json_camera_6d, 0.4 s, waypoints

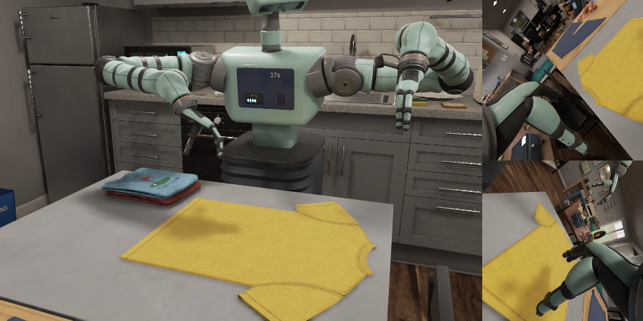R -99 -20 1067, -6 100 -1, 92 5 -39, 81, tips 13 -10 103, 18 89 104, 3 90 105. L 362 -89 929, 0 96 29, 35 -27 90, 81, tips 13 10 103, 18 -89 104, 3 -90 105. Base. Camera 1242, 0 -96 -28
{"right": {"position": [-0.099, -0.020, 1.067], "rotation": [0.391, 0.036, 0.919, 0.918, 0.049, -0.393], "gripper": 0.081, "thumb": [0.013, -0.010, 0.103], "index": [0.018, 0.089, 0.104], "middle": [0.003, 0.090, 0.105]}, "left": {"position": [0.362, -0.089, 0.929], "rotation": [-0.937, -0.099, 0.334, 0.348, -0.268, 0.898], "gripper": 0.081, "thumb": [0.013, 0.010, 0.103], "index": [0.018, -0.089, 0.104], "middle": [0.003, -0.090, 0.105]}, "base": [0.000, 0.000, 0.000]}

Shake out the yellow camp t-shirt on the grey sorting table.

{"right": {"position": [-0.104, -0.016, 1.116], "rotation": [0.498, -0.229, 0.836, 0.867, 0.136, -0.479], "gripper": 0.081, "thumb": [0.013, -0.010, 0.103], "index": [0.018, 0.089, 0.104], "middle": [0.003, 0.090, 0.105]}, "left": {"position": [0.362, -0.089, 0.928], "rotation": [-0.937, -0.099, 0.334, 0.348, -0.268, 0.898], "gripper": 0.081, "thumb": [0.013, 0.010, 0.103], "index": [0.018, -0.089, 0.104], "middle": [0.003, -0.090, 0.105]}, "base": [0.000, 0.000, 0.000]}
